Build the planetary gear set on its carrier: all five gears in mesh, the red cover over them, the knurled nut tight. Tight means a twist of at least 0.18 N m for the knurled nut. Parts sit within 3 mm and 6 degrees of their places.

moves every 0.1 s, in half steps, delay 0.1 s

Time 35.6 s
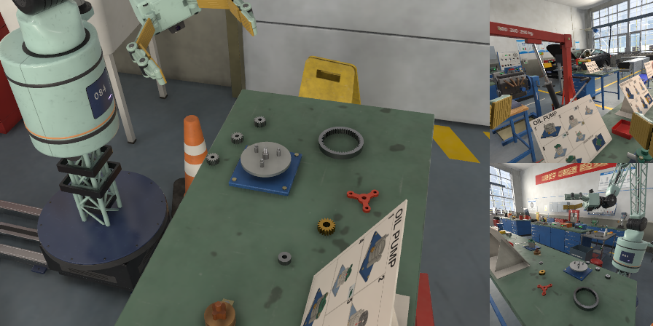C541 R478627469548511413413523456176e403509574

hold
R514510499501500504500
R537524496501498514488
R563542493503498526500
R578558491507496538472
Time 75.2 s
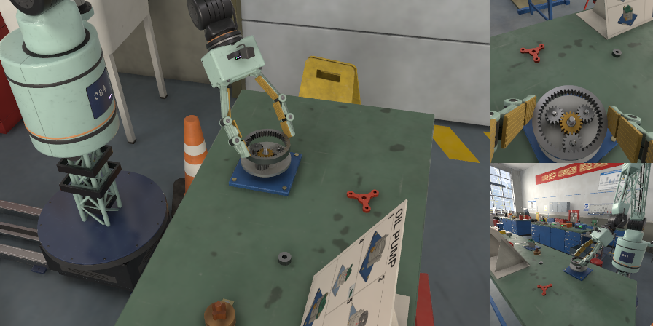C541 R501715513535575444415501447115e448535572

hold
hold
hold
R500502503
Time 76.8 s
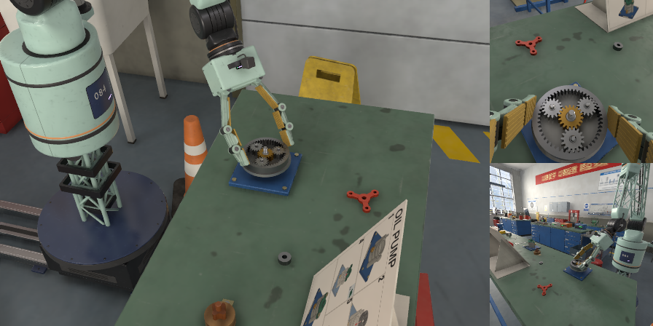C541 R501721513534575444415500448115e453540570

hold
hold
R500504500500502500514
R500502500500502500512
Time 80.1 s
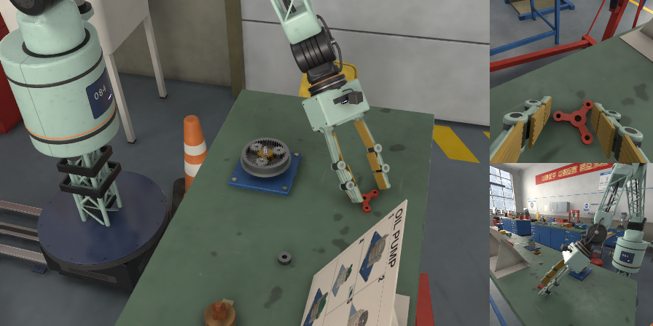C541 R560731487535574443415500448068e474567563

R500500500
R498500501500500500475
hold
hold
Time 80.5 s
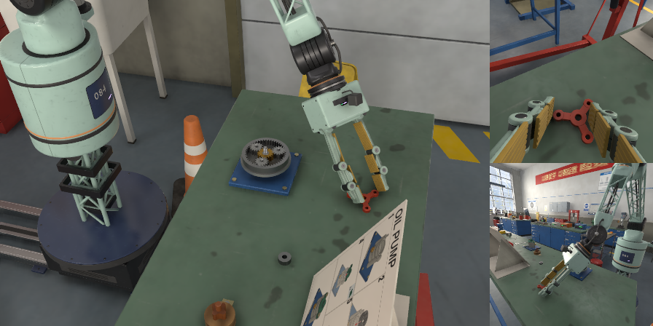C541 R560731487535574443415500448055e474568563

hold
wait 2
R494474502500502500500
R485446507500504500500
R459426520500508500500
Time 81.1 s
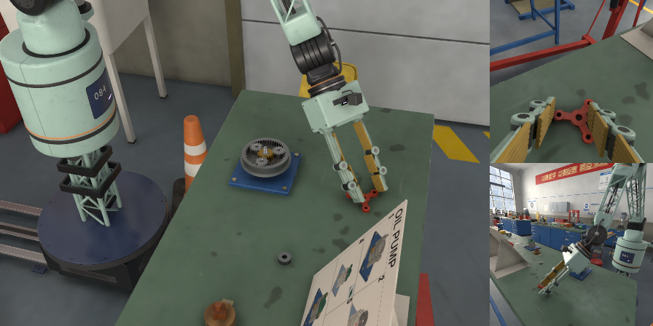C541 R560730487535574442414500448055e474567563

R434430533501512502500
R413442542501516502500
R402454548500520503500
R401468549500522503500
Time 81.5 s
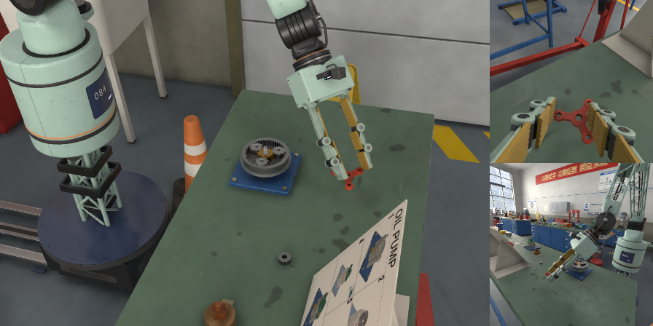C541 R548715493532574441411502454055e465552569

R398474549499522506500
R395480548499522506500
R396488550501522504500
R396492550501520504500
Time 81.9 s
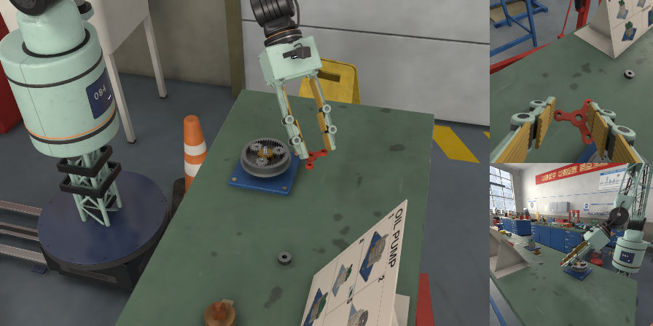C541 R527709503524574437406502466055e458541577

R400498547499518506500
R419506537501514504500
R444512527501510504500
R472510513
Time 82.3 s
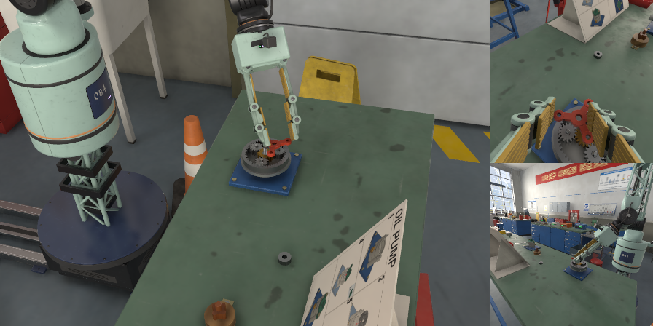C541 R508708513518574435403502476055e454536583

R489506506
hold
hold
hold
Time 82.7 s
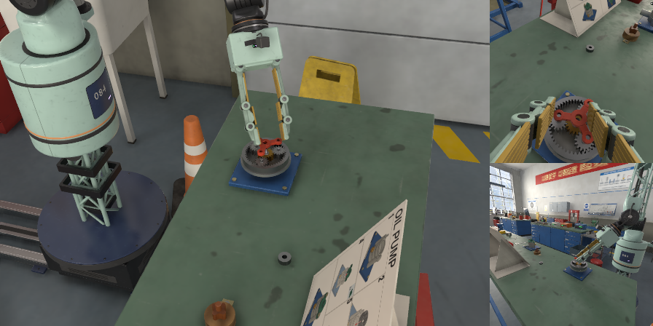C541 R504710515515574435402500478055e454536584

R500504500
R500508497
R500510497
R500510500
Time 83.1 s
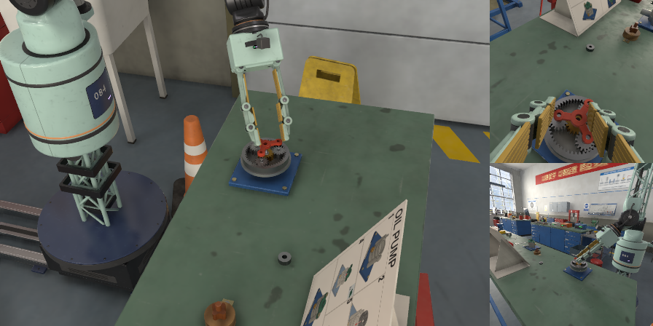C541 R504711515515574435402500478055e455536583

R501508502
R500508500
R500508500
R500510500
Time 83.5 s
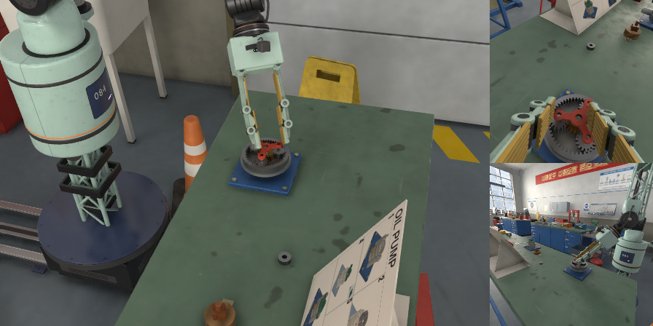C541 R504713515515574435402500478055e456538583

R500510500
R500510500
R500510500
R500512500
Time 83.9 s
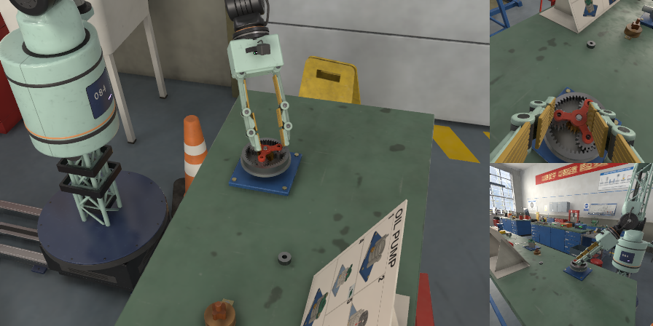C541 R504714515515574435402500478055e458539582

R500506500
hold
hold
R500500500500500500500
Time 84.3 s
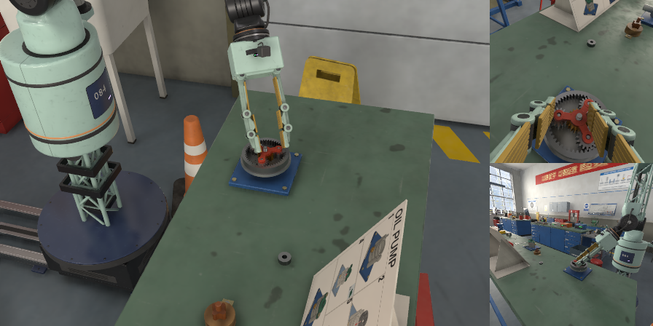C541 R504716515514574435402500478055e459540582

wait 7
R500500500500500500514
R500500500500500500509
hold
hold
R500496497
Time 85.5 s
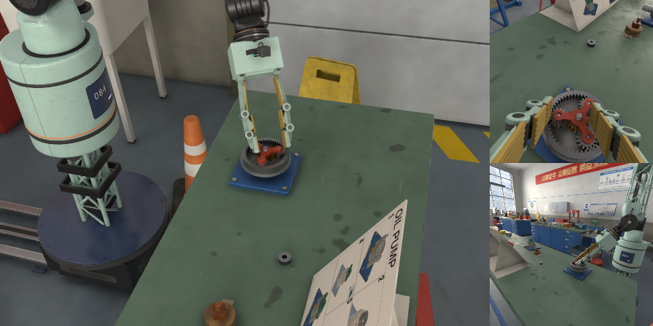C541 R504716515514574435402500478064e459540582

R502484483503500500500
R501476463508502501500
R502484429515504503500
R504500407522504505494
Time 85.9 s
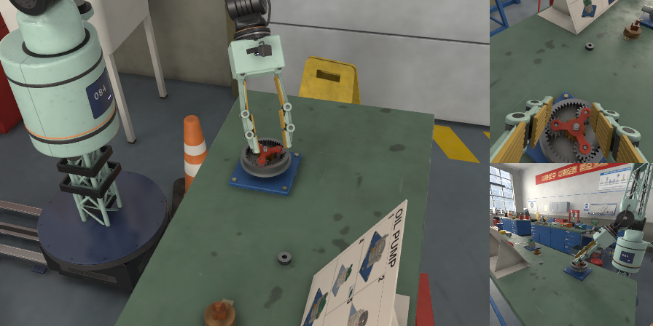C541 R504712510513577437402500479064e455538580

R506508405524504504500
R503504421522504502491
R503502436520502502500
R504504441518502501497
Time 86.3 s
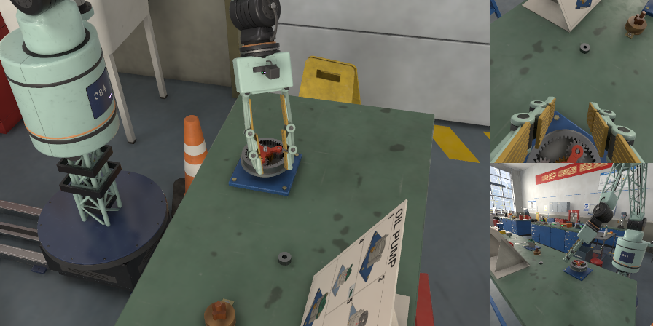C541 R505714492508586450402499483055e449538566

R504504448516502500500
R504504451516502500500
R502504452517502502500
R501506450517502502496
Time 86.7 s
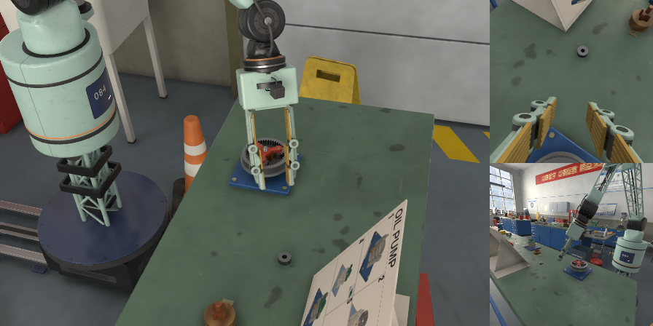C541 R506715481506592460401499485052e445541556

R503506446518502501500
R503508443518502501500
R505510429522504502500
R505514417527504502500
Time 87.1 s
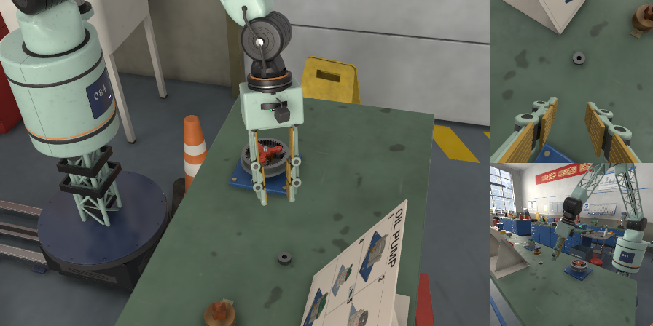C541 R507716470503596473401499487048e444546545

R506520403531506501500
R506522395530504499500
R506522403524504498500
R501526422516502500500
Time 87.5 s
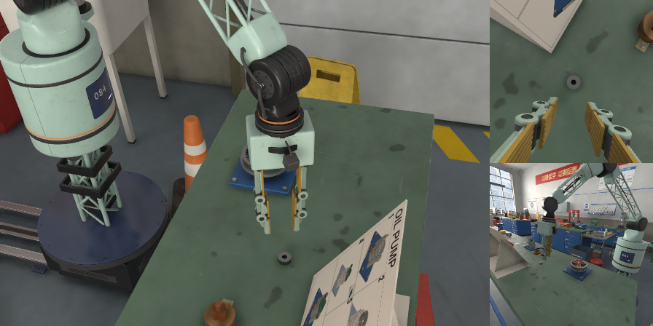C541 R508719450500600494400499490048e443562526

R501520450507502499500
R501510476
hold
R498498501
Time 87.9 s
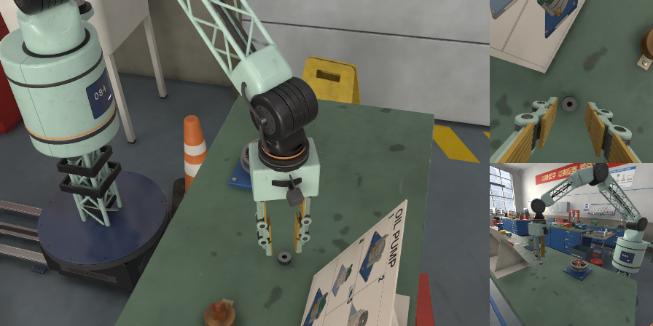C541 R508722441499600501400499491048e444575515

hold
hold
R503522500
R506544501500500500491
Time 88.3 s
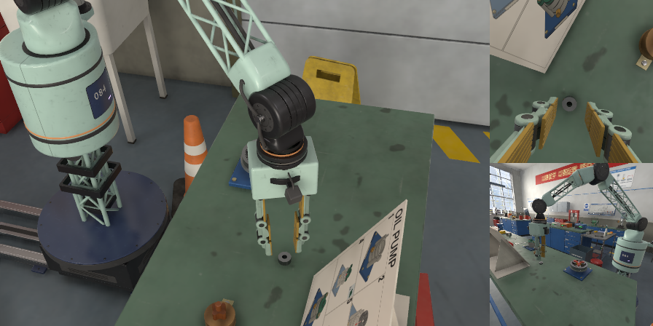C541 R508722441500600500400500491048e443574516

R506554501
R501540502
R498520501
hold
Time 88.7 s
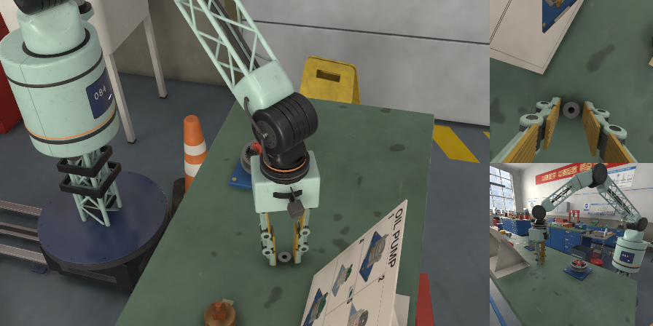C541 R509732441500600500400500491039e446579514

hold
R502498499499500498475
hold
R500500500500500500500
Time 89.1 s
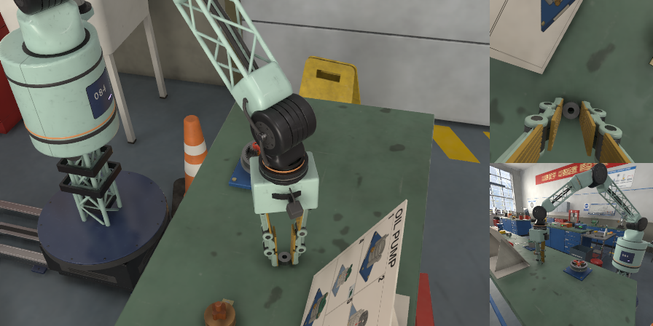C541 R509732441500600500400500491027e445579514

hold
hold
hold
R499476506500498500500
R498450517500494500500
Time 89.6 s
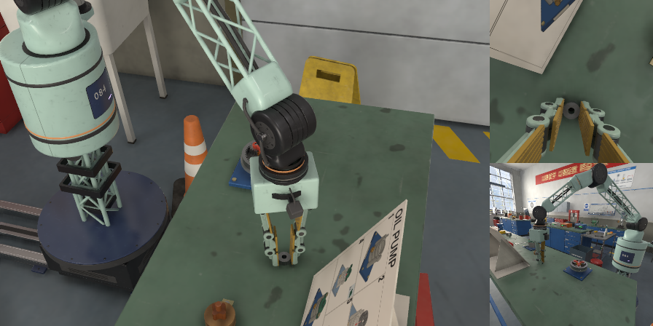C541 R509732442500600500400500491026e445579514

R495434548500488500500
R492442576501482502500
R490454596501476502500
R489460604503474503500
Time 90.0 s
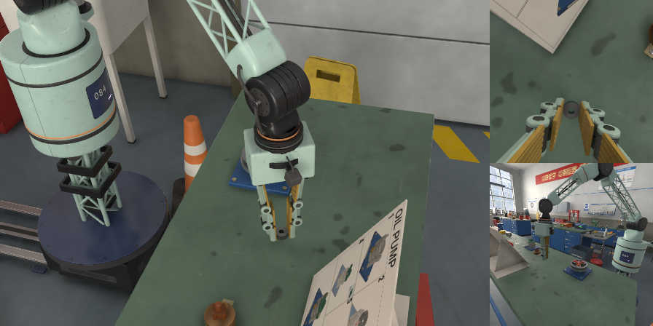C541 R508720452501600499402501481026e443567521

R488470607503472503500
R490476608504470505500
R488478610505468503500
R488482610504468502500
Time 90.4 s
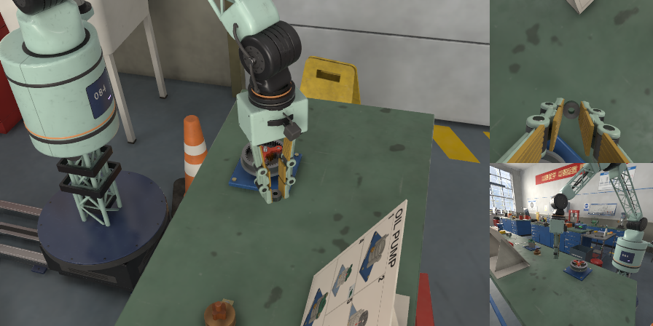C541 R505714474501600498408500461026e441552535

R488486610504470502500
R488488610504472502500
R488492607505476503500
R489494601505478503500
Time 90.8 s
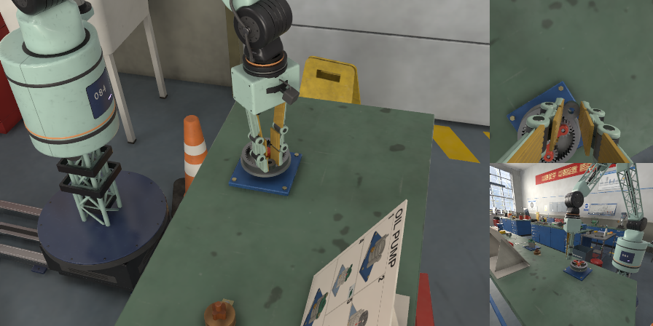C541 R503711497501600498418500443026e440541548

R491498582504484502500
R494502559504490502500
R497502531
hold
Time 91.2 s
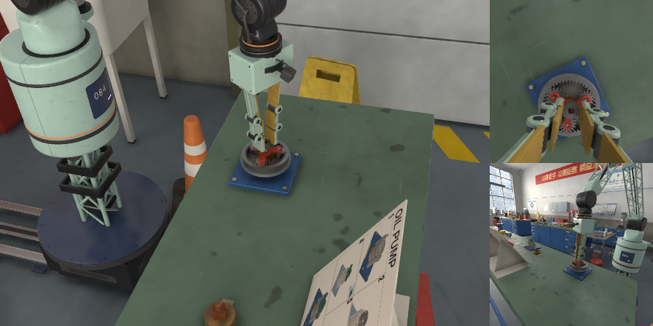C541 R501711512501600499424500435026e439535557

hold
hold
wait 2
R500502500
R500506500
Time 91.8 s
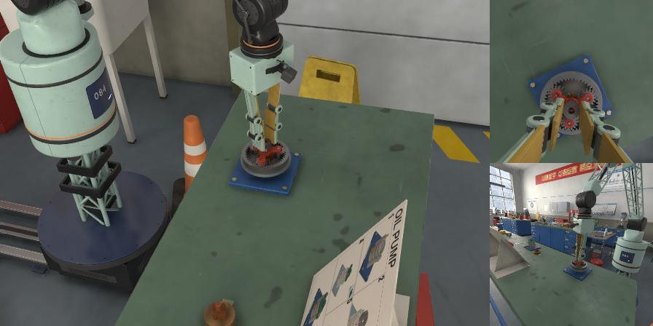C541 R501711512500600500424500435026e440536557

R500510500
R500510500
R500508500
R500506500
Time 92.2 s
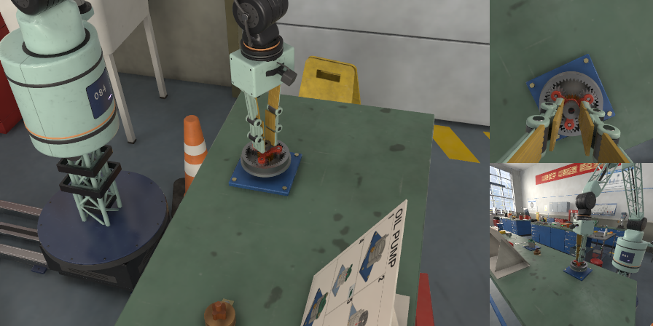C541 R501712512500600500424500435026e441537556

R500504500
hold
hold
R500502500500534500500
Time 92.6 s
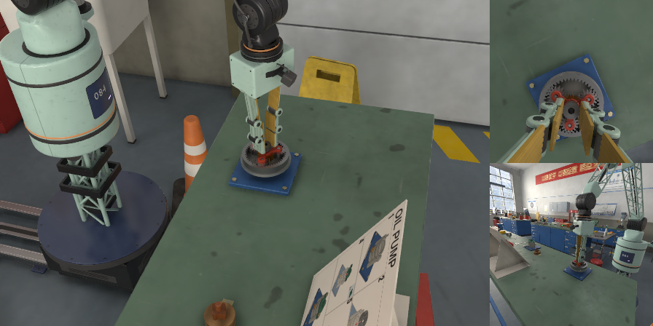C541 R501713513500600500424500435026e441537556

R500502500500568500500
R500502500500584500500
R500502500500586500500
R500502500500586500500
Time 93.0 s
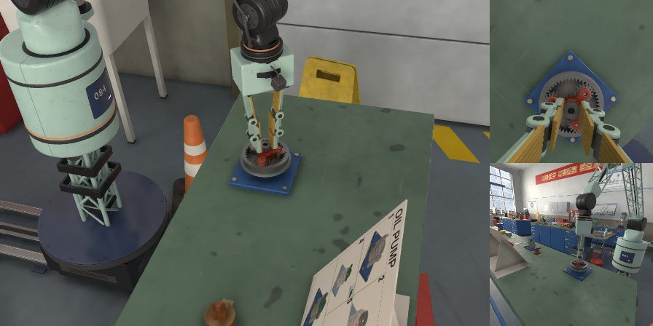C541 R501713513500600500403500475026e441537556

R500502500500586500500
R500502500500586500500
R500502500500586500500
R500502500500586500500
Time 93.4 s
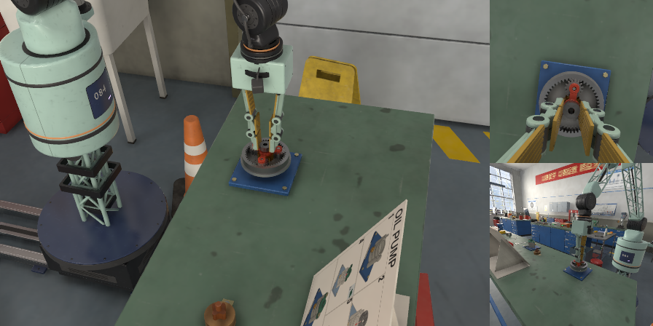C541 R501713513500600500407500536026e441537556

R500502500500586500500
R500502500500586500500
R500502500500586500500
R500502500500586500500
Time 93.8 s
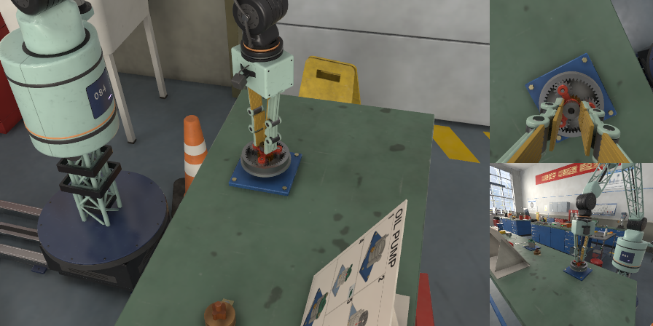C541 R501713513500600500445500583026e441537556

R500502500500586500500
R500502500500586500500
R500502500500586500500
R500502500500586500500
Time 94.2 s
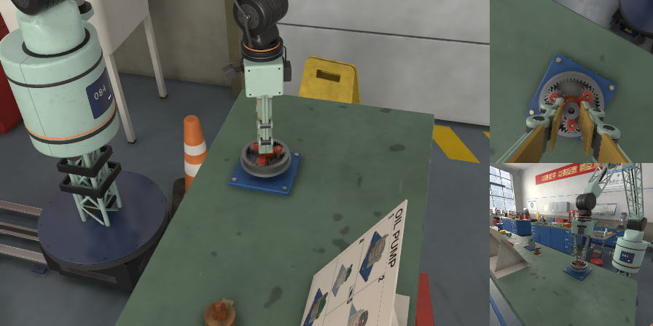C541 R501713513500600500503500600026e441537556

R500502500500586500500
R500502500500586500500
R500502500500586500500
R500502500499586498500
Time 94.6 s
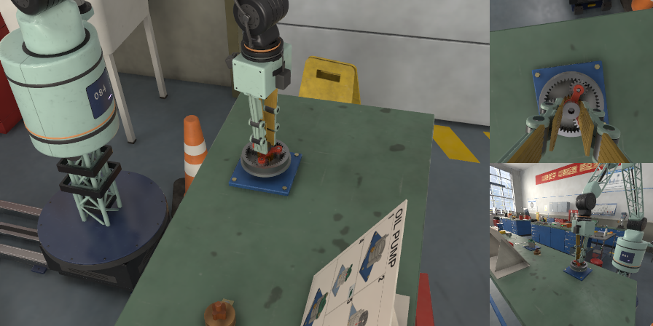C541 R501713513500600500560500580026e441537556

R502502499500586500500
R502502499500586500500
R502502499500584500500
R500502500499586498500
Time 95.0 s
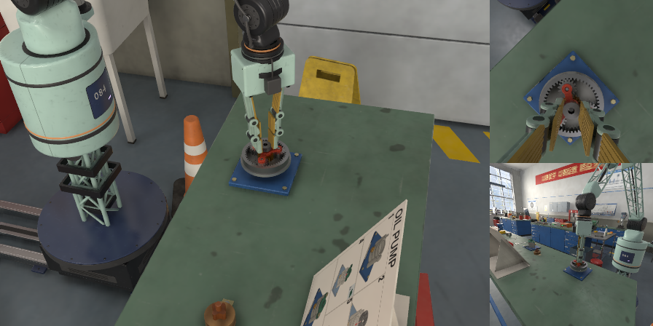C541 R501713513500600500595500530026e441537556

R500502500499586498500
R499500498502586499500
R500500500502584499500
R499500498500584500500
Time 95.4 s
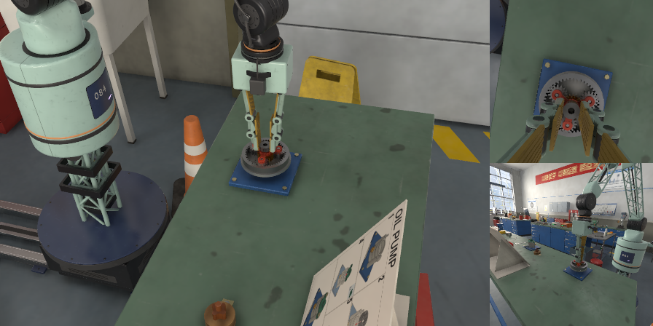C541 R501713513500600500595500469026e441537556

R500500500498586501500
R500500500500584500500
R500500500500584497500
R499500498499584498500
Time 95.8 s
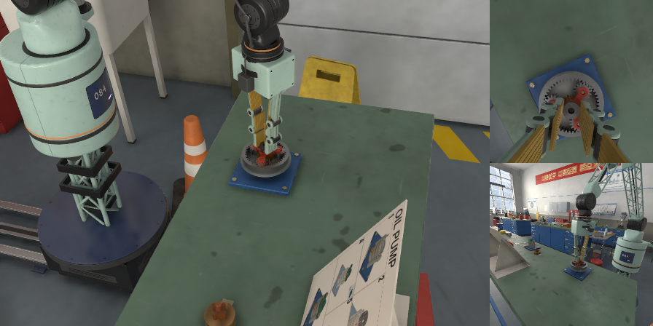C541 R501713513500600500560500420026e441537556

R499500498498586501500
R500500500498586501500
R500500500500584500500
R500500500499584498500
